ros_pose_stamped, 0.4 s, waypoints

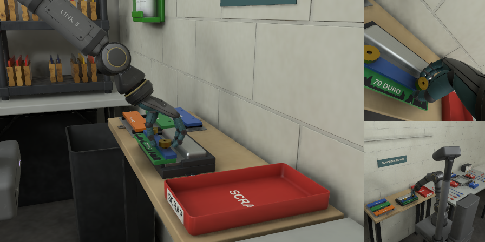R 493 -63 61, -1 1 -100, 96 -28 -1, 34, tips 12 16 104, 20 62 105, 6 63 105. Base. Camera 245 -834 342, 34 90 -27, 94 -35 0
pose: {position: {x: 0.4930, y: -0.0635, z: 0.0612}, orientation: {x: -0.799, y: -0.601, z: 0.002, w: 0.004}}
gripper: {position: 0.0337}
thumb: {thumb_x: 0.0122, thumb_y: 0.0161, thumb_z: 0.1045}
index: {index_x: 0.0197, index_y: 0.0622, index_z: 0.1052}
middle: {middle_x: 0.0056, middle_y: 0.0626, middle_z: 0.1055}
base: {forward: 0.0000, left: 0.0000, turn_left: 0.000}

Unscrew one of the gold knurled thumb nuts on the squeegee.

pose: {position: {x: 0.4951, y: -0.0652, z: 0.0636}, orientation: {x: -0.949, y: -0.316, z: -0.001, w: 0.002}}
gripper: {position: 0.0341}
thumb: {thumb_x: 0.0123, thumb_y: 0.0160, thumb_z: 0.1045}
index: {index_x: 0.0196, index_y: 0.0621, index_z: 0.1051}
middle: {middle_x: 0.0056, middle_y: 0.0627, middle_z: 0.1055}
base: {forward: -0.0001, left: 0.0001, turn_left: 0.000}
